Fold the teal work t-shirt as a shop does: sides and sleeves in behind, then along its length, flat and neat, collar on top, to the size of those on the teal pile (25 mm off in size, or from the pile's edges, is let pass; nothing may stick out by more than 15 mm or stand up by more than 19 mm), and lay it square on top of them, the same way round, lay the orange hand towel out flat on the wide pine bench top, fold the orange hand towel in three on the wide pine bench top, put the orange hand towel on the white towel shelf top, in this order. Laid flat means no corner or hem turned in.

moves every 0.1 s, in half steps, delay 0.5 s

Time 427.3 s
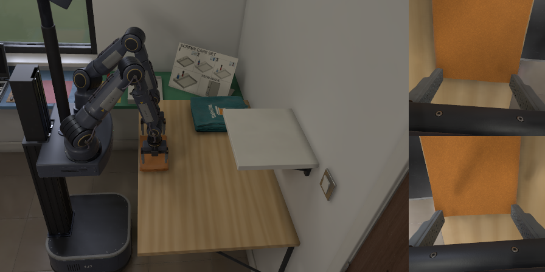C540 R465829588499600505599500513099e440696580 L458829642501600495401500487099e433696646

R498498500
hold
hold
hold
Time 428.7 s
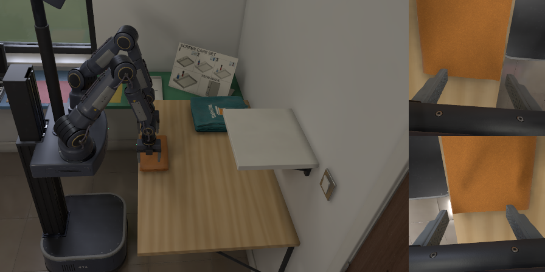C540 R453828586499600505599500513085e425695578 L446828641501600495401500487085e418695644

B444500500
B450500500
B458500500
B469499500
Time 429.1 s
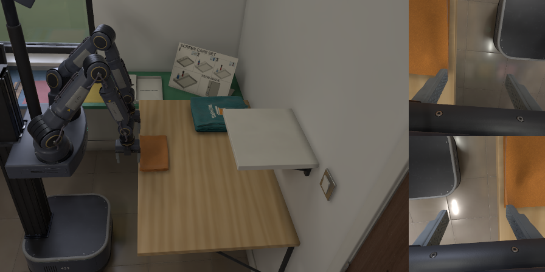C540 R427828583499600505599500513085e398696574 L420828637501600495401500487085e391695640

B482499499
hold
hold
hold
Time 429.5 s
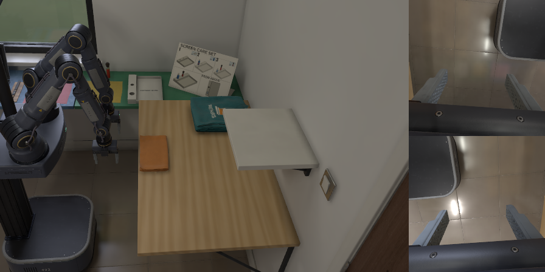C540 R403828579499600505599500513085e376696571 L396828634501600495401500487085e369696637

hold
hold
hold
hold
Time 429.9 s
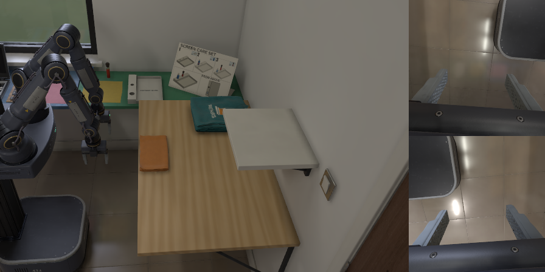C540 R397828578500600505599500513085e372696570 L390828632501600495401500488085e365696636

R509500503501500492500 L511500502501500492500
R521502505501500484500 L521502505503500483500
R527504506502498477500 L527504504505502479500
R529506505502498475503 L533504505504502475500
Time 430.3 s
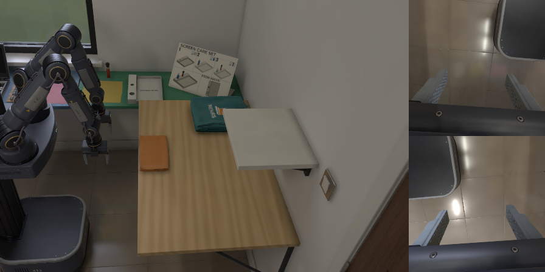C540 R397828578499600505599500513085e372696570 L390828632501600495401500488085e365695636

R533506505502498473500 L537506506504502473500
R538506508501498471500 L540508508506500473503
R544510507503500469500 L544510507505500471500
R546512507503500469500 L546510507505502469500
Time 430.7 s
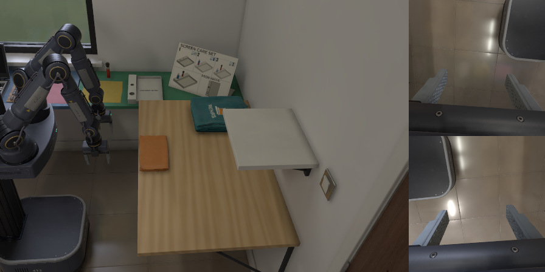C540 R400829579508600506599492513085e372696570 L393829633509600496401508488085e365696636

R548512508503498467500 L548512508507502466500
R550512510502498465500 L552514508506502465500
R552514508502498463500 L554514507506502465500
R554516507504498463505 L556514509506502465504e537552488
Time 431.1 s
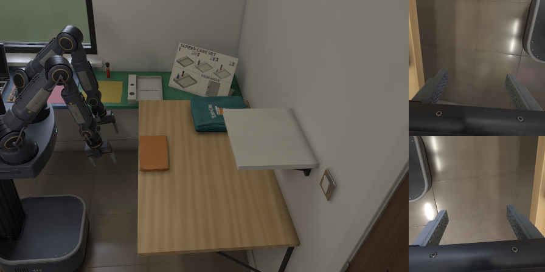C540 R408831581528596508595471514088e376699569 L402831634529596500405528489086e368699636

R556516509506498465500 L558516507504502465500e539560492
R560518509507498466507 L560520507502502465500e540568500
R560522509507496466500e534570513 L560522509500502465500e539572502
R560524507507496466509 L558522509501504467505
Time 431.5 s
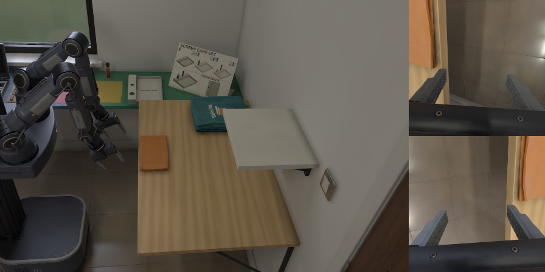C540 R418833582548587510586451514088e381704569 L412833636549587503413549492088e373705635

R556522505505498469500 L554522507503502469500
R545520505506498473500 L546522507501502471500
R535520504505498479500 L535520504500502476500
R527518504504498485500 L527518504501502484500
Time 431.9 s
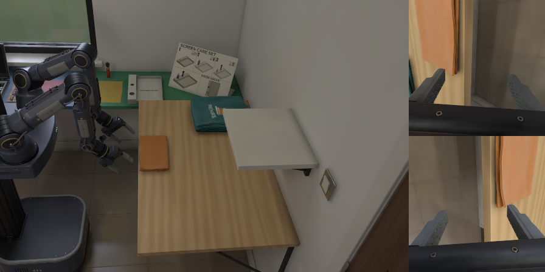C540 R433838584571569514568428513093e392721572 L427838638572569504431572496092e384721634

R521514503501500492500 L519516503
R514514502 L514514502
R506508501 L506506501
L500502500
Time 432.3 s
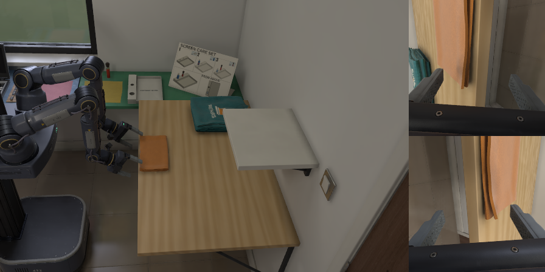C540 R444843586584551518550414511097e397736573 L438843640586551504449586497097e389737635

hold
L498498500500500498500
hold
hold
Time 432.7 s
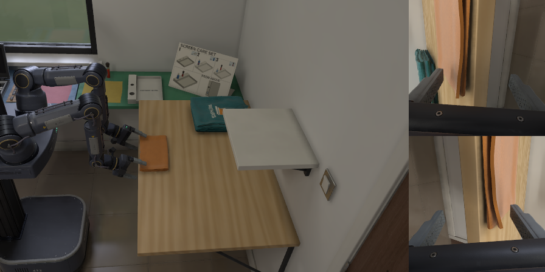C540 R449847586586547519546412510097e398741573 L443847640588547503453588498097e390741635

R498508498 L498510498e501512494
R498520498 L498520498e503522493
R498520500 L500520500e503520495
R498514500 L500514500
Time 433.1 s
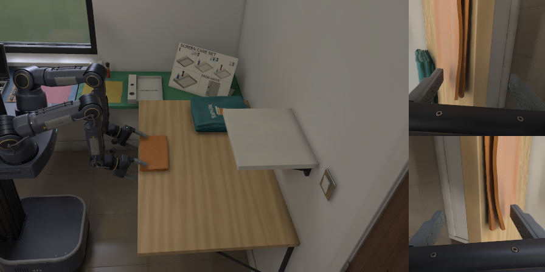C540 R449847586586547519546412510097e398741573 L443847640588547503453588498097e390742635

R496508501 L496508499
R494504499 L492504499
R486502498 L484502499
R477500498 L475502498
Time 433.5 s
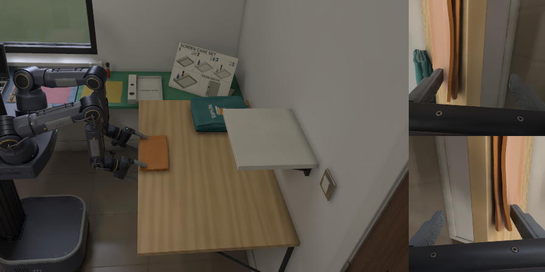C540 R449850586586547519546412510097e398744573 L443850640588547503454589498097e391745634

R471500497e497504509 L469500495
R469500495e497504509 L467502495
R469502497e499506504 L467502495500500502500
R471502497e499506504 L469500497
